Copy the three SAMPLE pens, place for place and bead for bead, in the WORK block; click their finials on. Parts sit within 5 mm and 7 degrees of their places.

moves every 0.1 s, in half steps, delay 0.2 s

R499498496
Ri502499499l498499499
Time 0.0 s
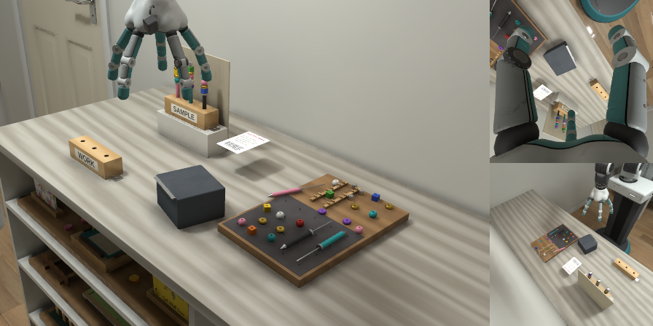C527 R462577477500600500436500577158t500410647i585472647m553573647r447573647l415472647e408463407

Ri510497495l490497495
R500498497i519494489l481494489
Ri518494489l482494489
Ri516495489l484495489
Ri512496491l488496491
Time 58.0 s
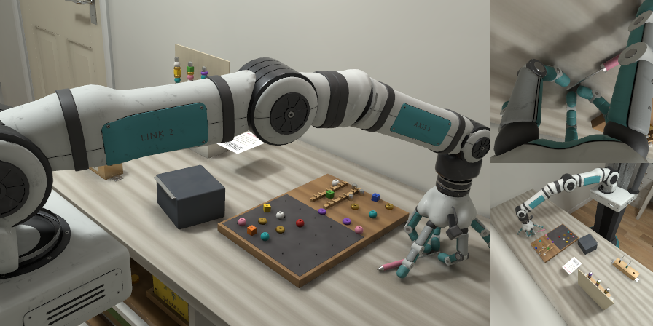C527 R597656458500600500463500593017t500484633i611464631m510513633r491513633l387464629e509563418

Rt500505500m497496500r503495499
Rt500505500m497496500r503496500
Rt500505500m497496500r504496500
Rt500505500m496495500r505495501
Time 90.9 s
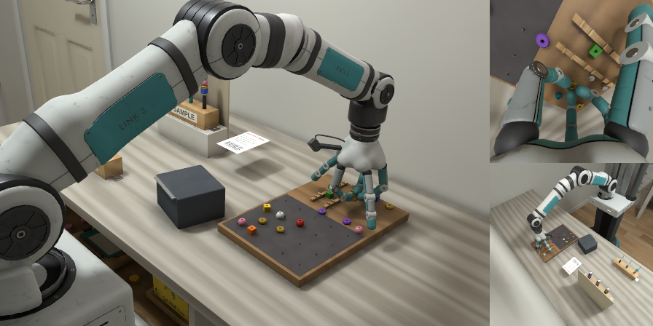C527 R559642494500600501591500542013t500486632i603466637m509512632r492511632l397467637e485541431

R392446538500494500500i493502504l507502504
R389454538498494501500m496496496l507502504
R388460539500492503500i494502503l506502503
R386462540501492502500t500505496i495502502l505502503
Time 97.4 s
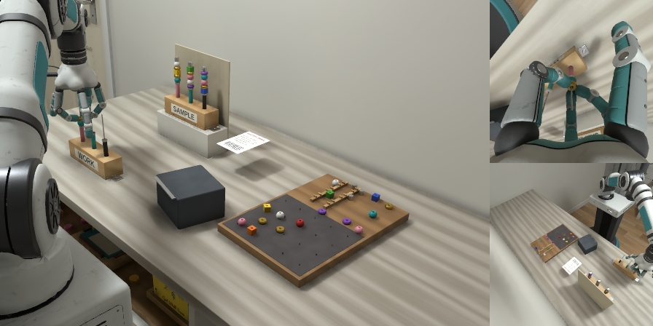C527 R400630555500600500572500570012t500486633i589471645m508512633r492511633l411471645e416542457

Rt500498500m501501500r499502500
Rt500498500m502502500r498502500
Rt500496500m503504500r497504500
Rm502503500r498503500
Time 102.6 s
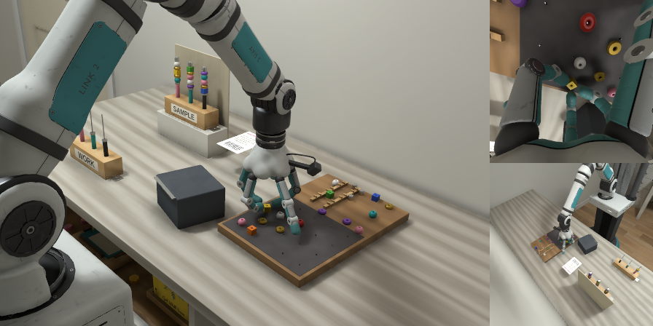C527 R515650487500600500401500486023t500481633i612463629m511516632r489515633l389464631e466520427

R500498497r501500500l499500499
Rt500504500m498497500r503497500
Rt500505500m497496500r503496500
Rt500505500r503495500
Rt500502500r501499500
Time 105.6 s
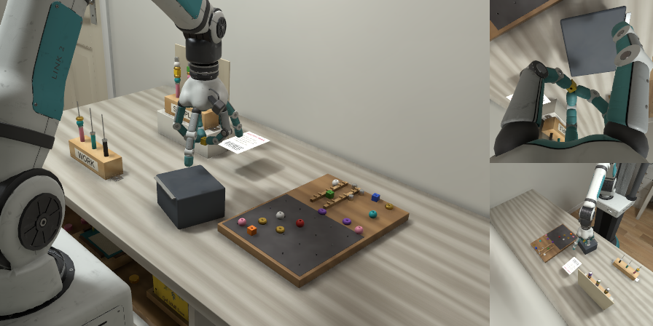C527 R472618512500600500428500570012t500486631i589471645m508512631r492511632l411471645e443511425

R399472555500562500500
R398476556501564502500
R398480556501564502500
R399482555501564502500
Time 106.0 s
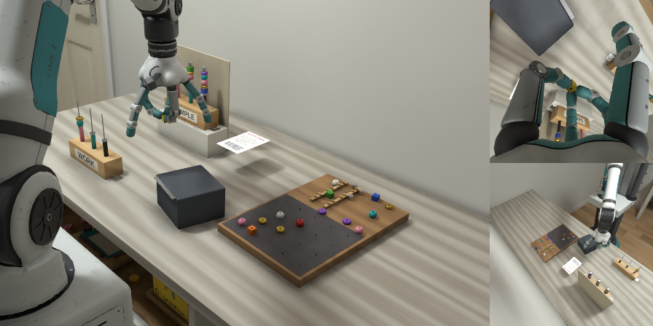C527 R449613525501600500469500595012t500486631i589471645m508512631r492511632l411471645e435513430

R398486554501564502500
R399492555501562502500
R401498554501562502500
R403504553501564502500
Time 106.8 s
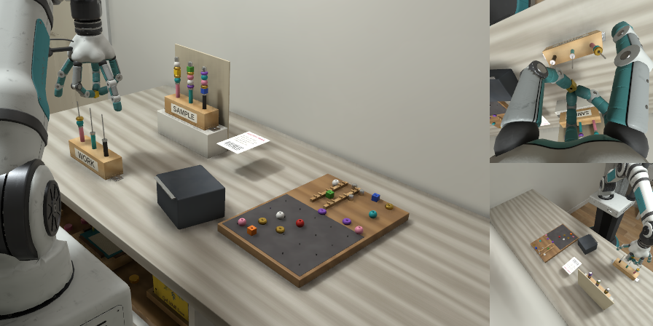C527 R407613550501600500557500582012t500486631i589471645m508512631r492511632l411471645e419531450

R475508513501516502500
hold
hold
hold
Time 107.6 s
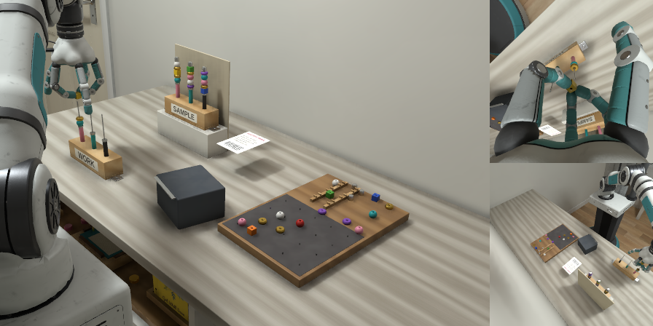C527 R400615554500600500567500574012t500486631i589471645m508512631r492511632l411471645e417537454

R498506504500504500500
R500508503
R498508501500502500500
R498506501
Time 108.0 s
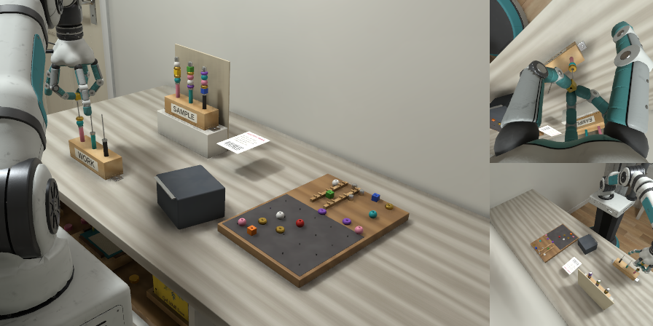C527 R400617555500600500569500572012t500486632i589471645m508512631r492511632l411471645e416538455

R499508498
R500508497
hold
hold
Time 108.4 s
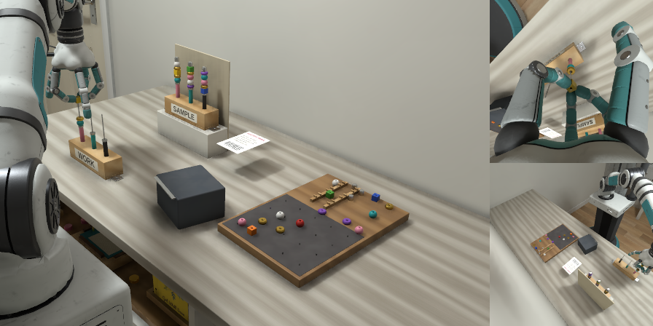C527 R400619555500600500570500572012t500486632i589471645m508512631r492511632l411471645e416540456

hold
hold
R501512494
R501526494
R502532496
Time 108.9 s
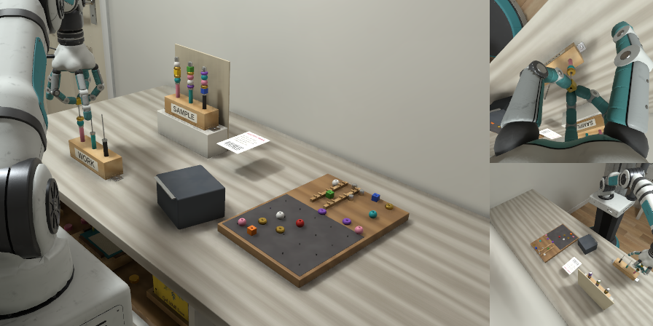C527 R400620555500600500570500572012t500486632i589471645m508512631r492511632l411471645e416540456

R501530494
R499522496
R500512497
R500506497
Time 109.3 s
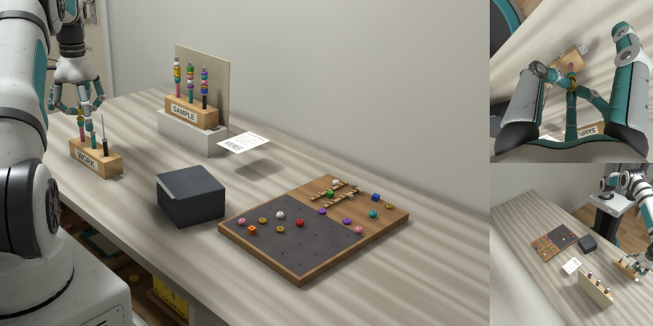C527 R400627555500600500570500572012t500486632i589471645m508512631r492511632l411471645e416541456

hold
hold
Rt500503498m499498499r501497498
Rt500501500m500499500r500499500
Rt500499500m500501500r500501500
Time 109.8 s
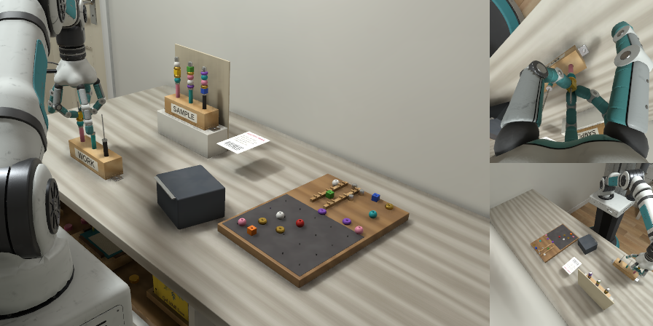C527 R400628555500600500570500572012t500486632i589471645m508512631r492511632l411471645e416541457

Rt500499500m501501500r499501500
Rt500499500
Rt500498500m501501500r499501500
Rt500497500m502502500r498502500
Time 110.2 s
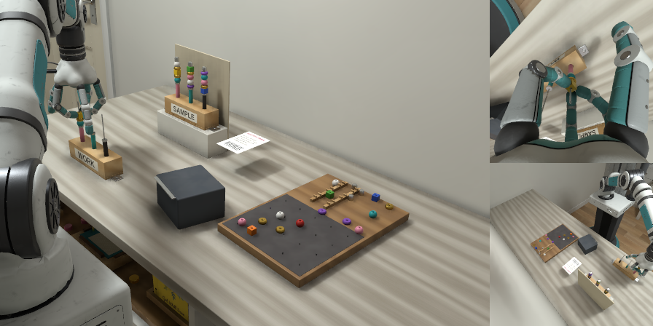C527 R400628555500600500570500572015t500484632i589471645m509513632r491512633l411471645e416541457

hold
Rt500499500i508497496m501501500r498502500l492498496
Ri515495491l487496492
Ri516495491l487496492
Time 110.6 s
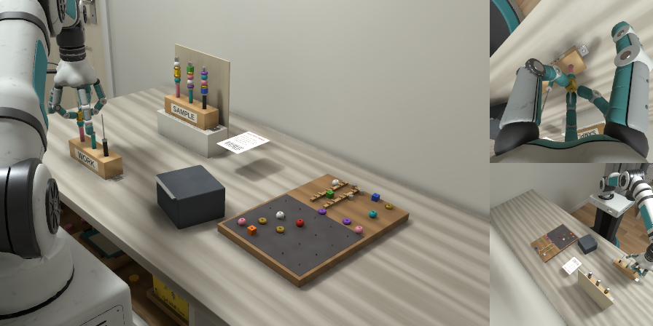C527 R400628555500600500570500572020t500482632i590471644m511515632r489514632l410470644e416541457

Ri515495490m500501501r500501500l487496492
Rt500499501i510497492l491497494
Ri506498495l492498494
Rl494498495
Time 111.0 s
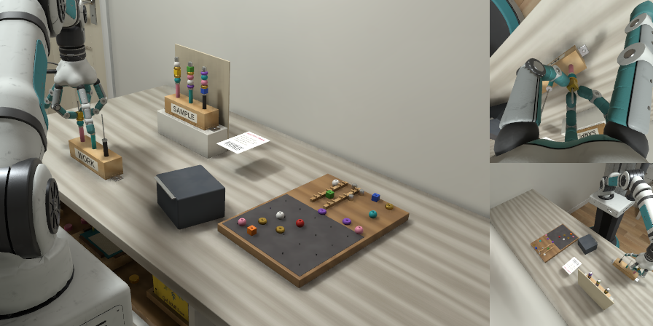C527 R400628555500600500570500572021t500482632i609464633m511515632r489515633l394465635e416541457

R500486497i504499496
R499468496i502499498
R503444493l499500499
R509420489500498500500
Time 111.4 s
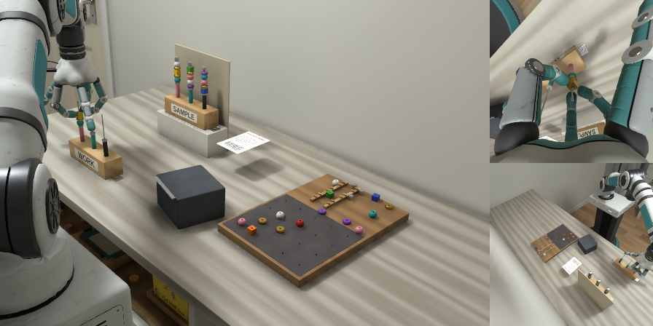C527 R400624555500600500570500572022t500481633i613463629m511515633r489515633l387463629e416540456

R535424473500490500500
R571454449500480500500
R597484430500474500500l498499498
R607498426500472500500
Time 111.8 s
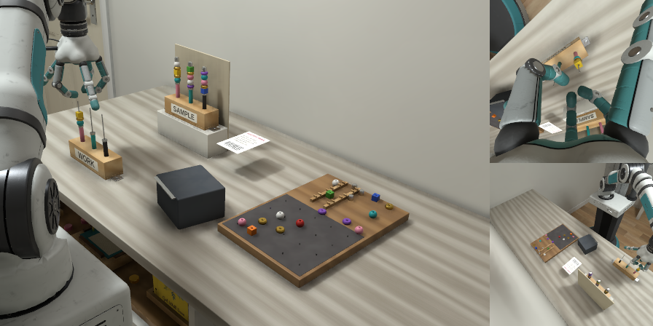C527 R408612549500600501564499577022t500481633i613463629m511515633r489515633l389464631e420529449

R605504427500472500500
R602508426499472498500
R602512426499472498500
R602514426499470498500
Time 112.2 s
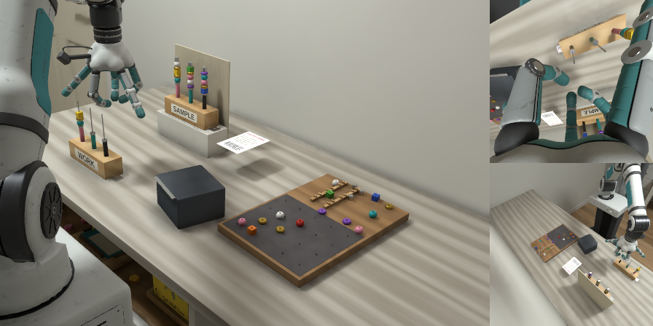C527 R431613533500600501545499589022t500481633i613463629m511515633r489515633l387463629e429516436

R603518428499472498500
R603520428499472498500
R602522429499472498500
R601524428500472500500
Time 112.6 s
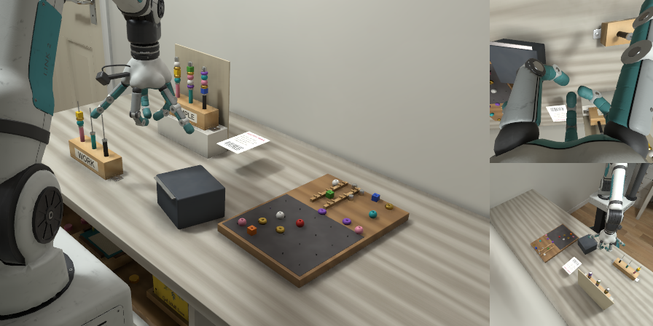C527 R457618515500600501522499598022t500481633i613463629m511515633r489515633l387463629e437510426

R601526428500472500500
R602528429499472498500
R600532430499472498500
R599534429499472498500
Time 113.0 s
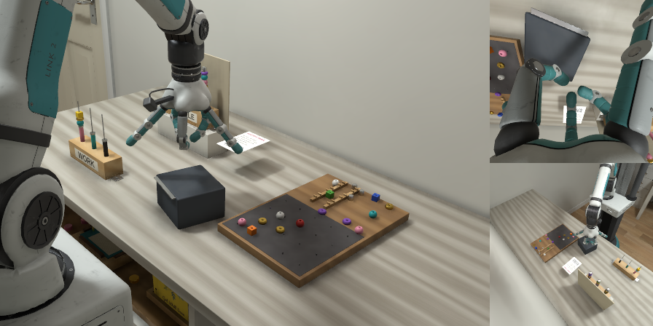C527 R477624501499600501503499600022t500481633i613463629m511515633r489515633l387463629e444508420

R597536430499472498500
R599540432499472498500
R592544436500474497500
R583544440500478497500
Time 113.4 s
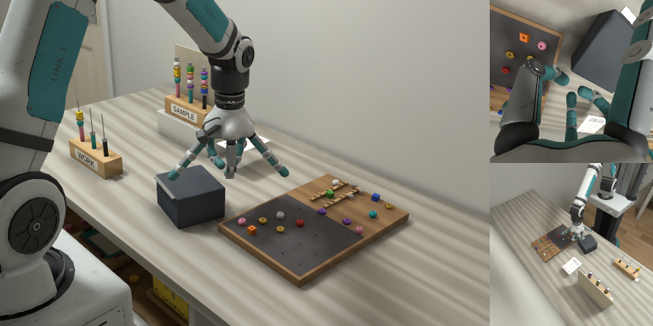C527 R499632486499600500481500598022t500481633i613463629m511515633r489515633l387463629e453510418

R567538452499484498500
R545526467499488498500
R525516480
hold
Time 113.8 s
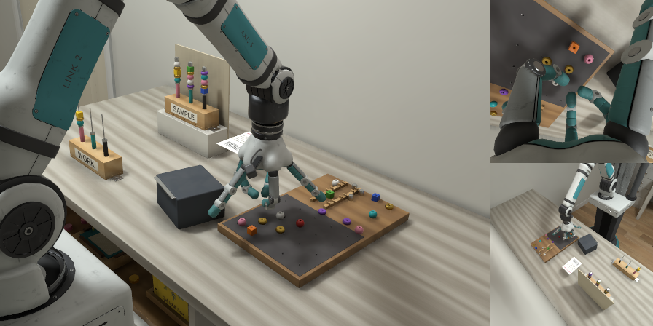C527 R514641475500600500467500594022t500481633i613463629m511515633r489515633l387463629e461513418

hold
R499498498500498500500
hold
hold
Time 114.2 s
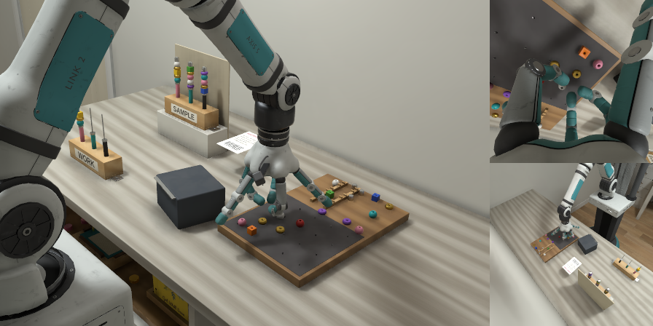C527 R515642475500600500467500594022t500481633i613463629m511515633r489515633l387463629e462513418

R494512499
R488526501
R490530500
R492526499
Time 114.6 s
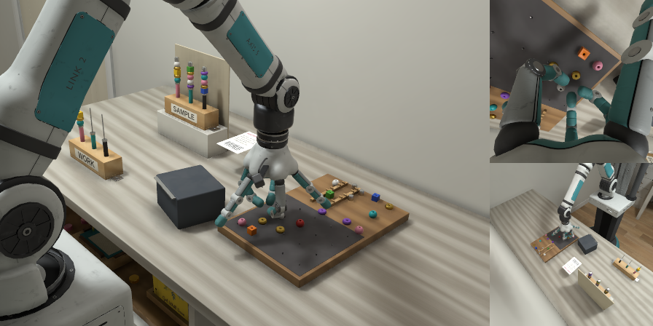C527 R514645475500600500466500594022t500481633i613463629m511515633r489515633l387463629e463514419

R496524498
R498520497
R500510497
R499502498
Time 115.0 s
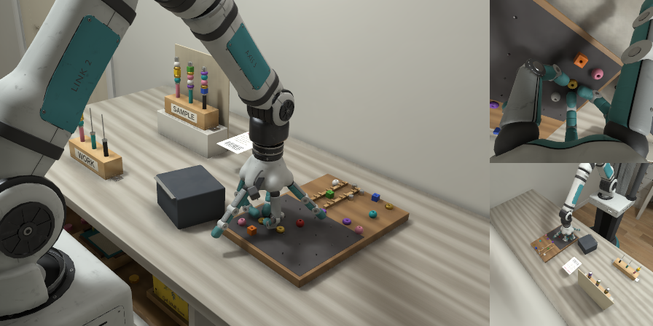C527 R513651475500600500466500594022t500481633i613463629m511515633r489515633l387463629e464516421

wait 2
R500498497t500502500m499498500r501499500
Rt500505500m497496500r503496500
Rt500505500
Rt500501500m500499500r500499500
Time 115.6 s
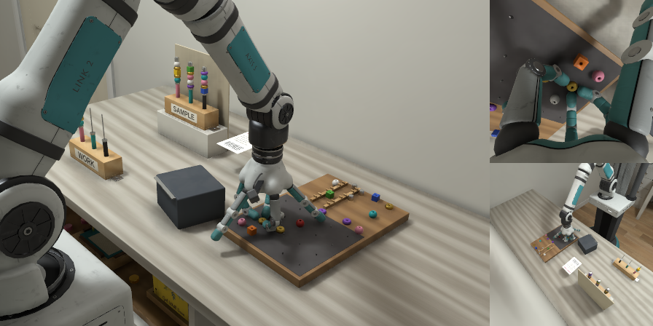C527 R513651475500600500466500594019t500483633i613463629m510514633r490514633l387463629e464516422

Rt500503498i499501501m499498498r501498498l501500501
Rt500504497i497501503m498497498r502498498l503501503
R500496497i496502504m498497498r502497498l504501504
R500482497i496502504l505502504
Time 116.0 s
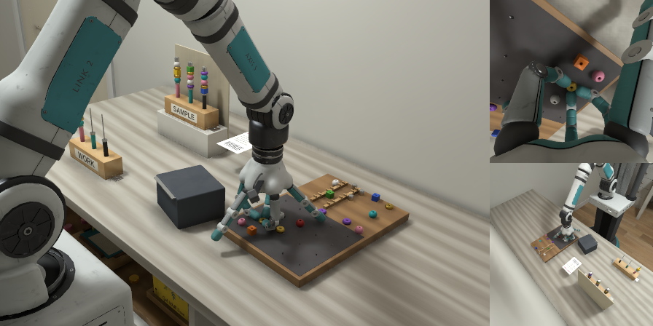C527 R513651475500600500466500594013t500486632i612464630m509512632r491512632l388463630e464516422

R497464500502502499500i496501504m498497498r502497498l504502504
R483444510502506499500t500504497i496501503m497496497l504502504
R462432522500510500500i496501503r503496497l506502505
R439432539500518500500t500505497i495502503l504501503
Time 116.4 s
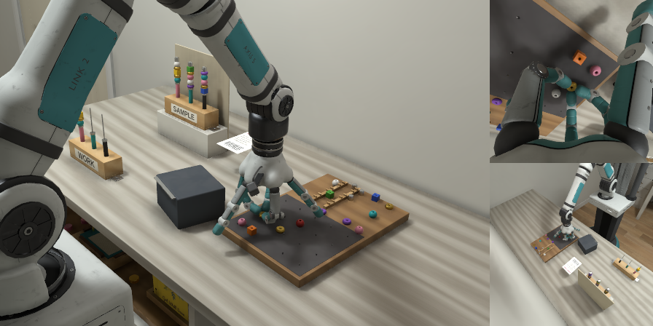C527 R511644476500600501468500595013t500486632i606465635m509512632r491512632l393465634e461513419

R421436552500522500500t500506496i494502504m496495496l503501502
R413442557500524503500i494502504r503495496l501500501
R410448560500526503500i493502504l501500500
R408454561501526502500i493502504
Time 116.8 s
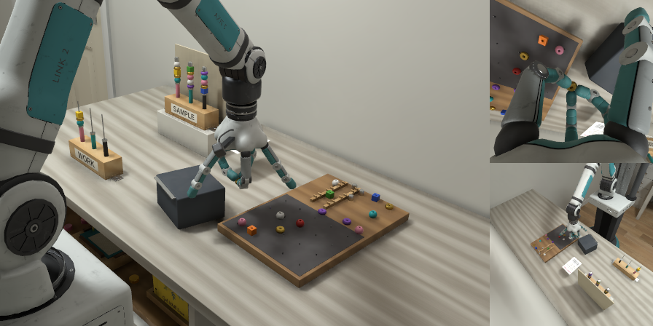C527 R492629489500600500486500599013t500486632i600468640m509512632r491512632l400468640e450508417

R406456561501528502500i493502504
R405460563501528502500i493502503l505502503
R405466563500528500500l507502504
R402470563501528502500
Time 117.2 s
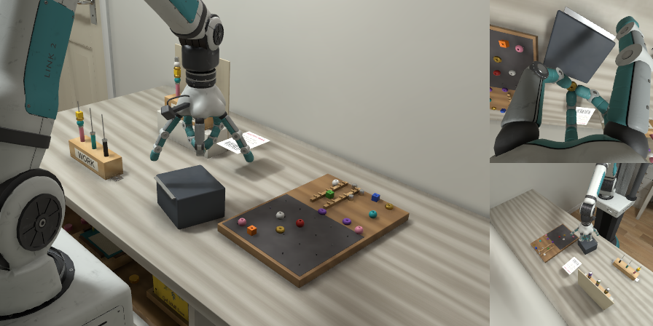C527 R472620504501600500508500600013t500486632i591470644m509512632r491512632l402468641e442507419

R402470563501528502500l505501502
R404472565501528502500i500500501l504501502
R402478566501528502500
R402482566501528502500l503501501
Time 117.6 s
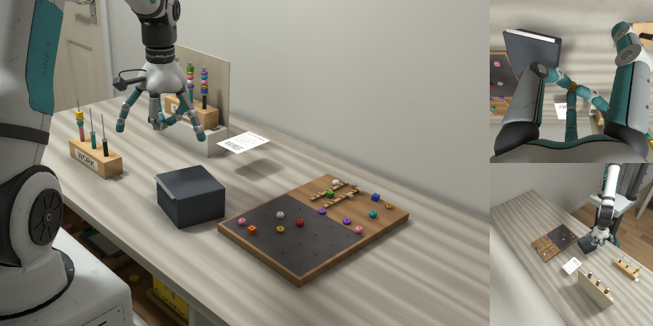C527 R450614519501600500529500596013t500486632i590471645m509512632r491512632l409470644e436510425

R401484564501528502500
R401488564501530502500
R401492564501530502500
R401498564501530502500
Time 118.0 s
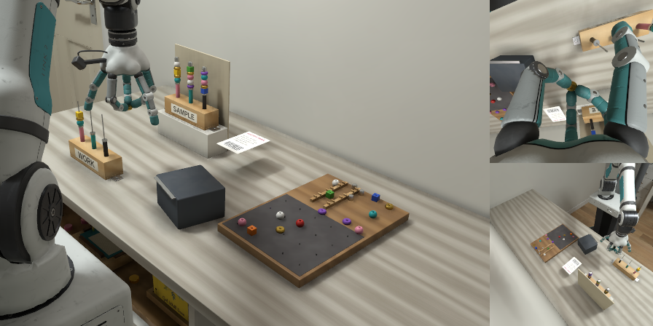C527 R428611534500600500550500586013t500486632i589471645m509512632r491512632l412471645e429516435

R402506563501528502500
R412514559503524500500
R423518550503520500500
R444516535501516502500
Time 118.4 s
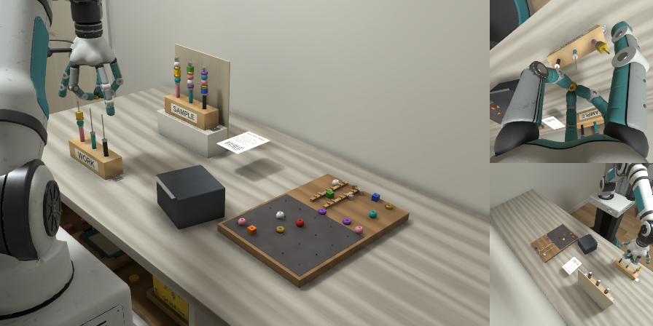C527 R409613547500600500565500576013t500486632i589471645m509512632r491512632l411471645e421528448

R465512520501510502500
R484504509
R496498501
hold
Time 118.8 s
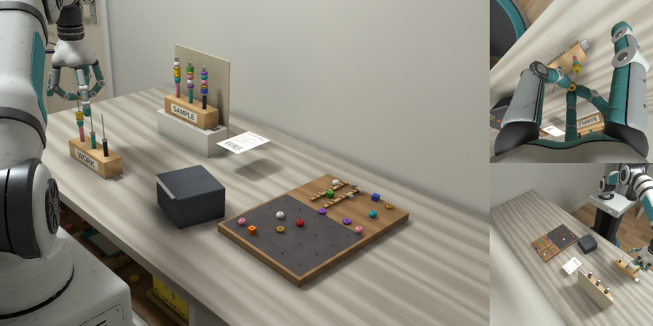C527 R400616553500600500571500570013t500486632i589471645m509512632r491512632l411471645e417536453

hold
R500498497
R500502500
R498504504500502500500
R496506505
R497506502
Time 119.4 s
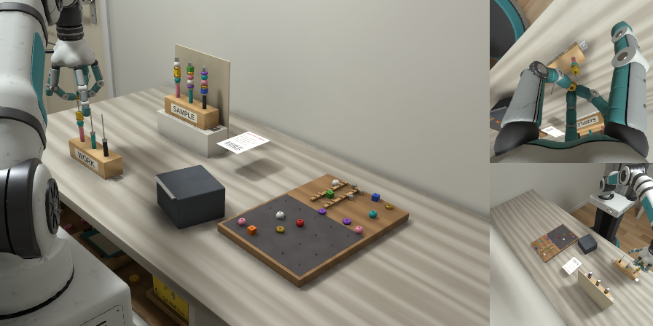C527 R400616554500600500571500570013t500486632i589471645m509512632r491512632l411471645e416537454

R498506501
R498506501
R500508500
R500512497
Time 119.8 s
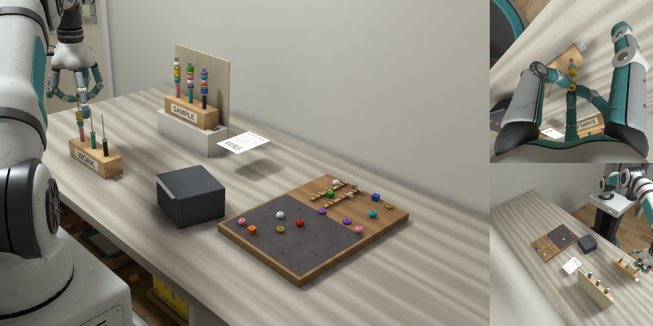C527 R400618555500600500572500570013t500486632i589471645m508512632r491512632l411471645e416539455

R500494497
hold
hold
R499498496m495496496
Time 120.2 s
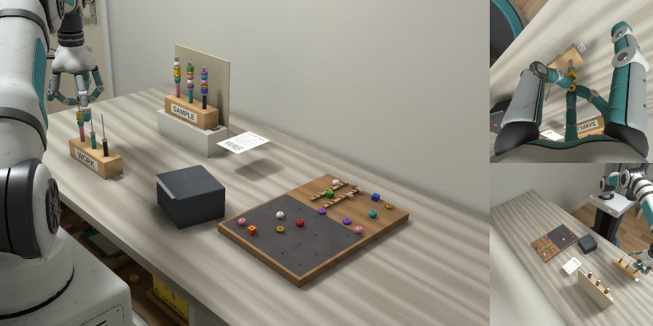C527 R400618555500600500572500570013t500486632i589471645m508511632r491512632l411471645e416539455

hold
hold
R500492497
R501486494
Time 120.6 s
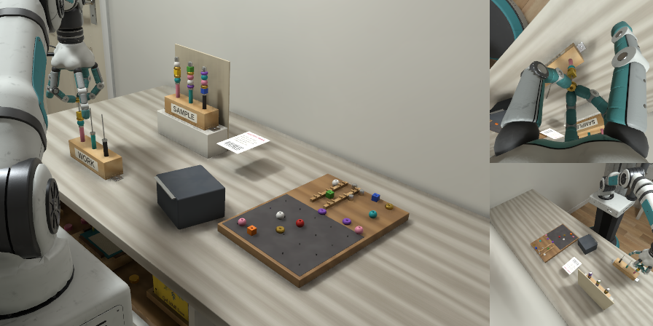C527 R399618555500600500572500570012t500486632i589471645m508512632r491512632l411471645e416539455

R503486490
R505490486
hold
R501496494
